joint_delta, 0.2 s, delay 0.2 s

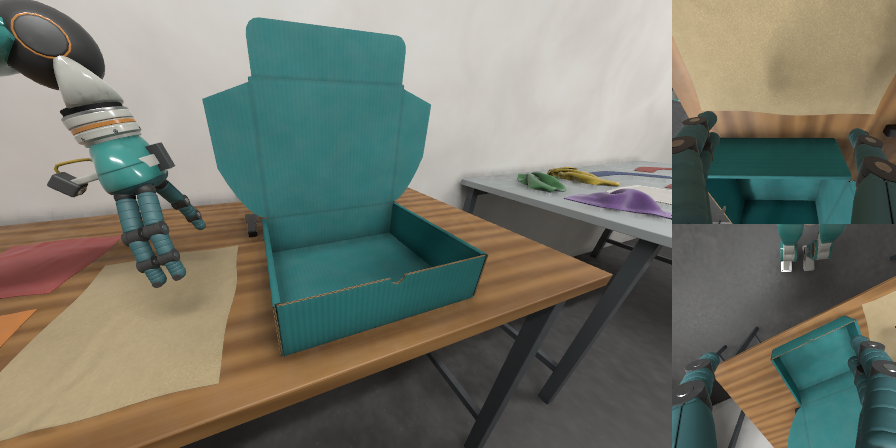R joints 102 61 -50 113 117 -110 -7, 344 -141 1176, 0 0 -100, 0 100 0, 126, tips 0 -75 146, 12 74 147, -12 74 147. L joints 70 74 -66 103 -86 68 64, 468 256 908, 8 -24 -97, 94 35 0, 126, tips 0 75 145, 12 -74 147, -12 -74 147. Torso joints 483. Base. Head 5 25. Camera 200 8 1072, 90 8 -42, 9 -100 0

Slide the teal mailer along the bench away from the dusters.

L506378450450424462569500 B500500500
